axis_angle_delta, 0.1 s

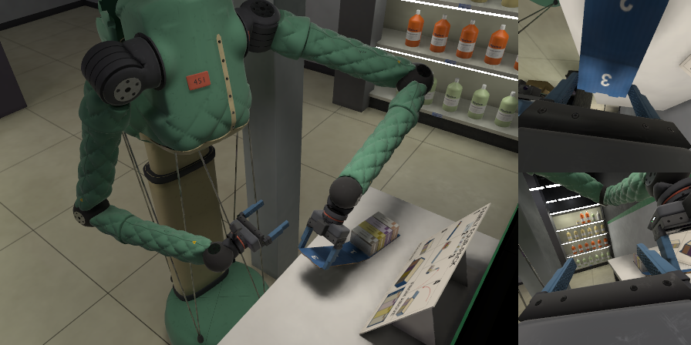R 393 9 1030, 5 98 21, 100 -5 0, 110. L 564 18 981, -3 -51 -86, 100 -5 0, 91. Base. Camera 1106 -621 1937, -61 50 -62, 66 75 -4

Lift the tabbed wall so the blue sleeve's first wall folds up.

right position: 0.6 0.6 0.0
left position: 0.1 2.4 3.1; rotation: -1.00 0.06 0.00 9.6; gripper: 8.2
base: 0.0 0.0 0.0
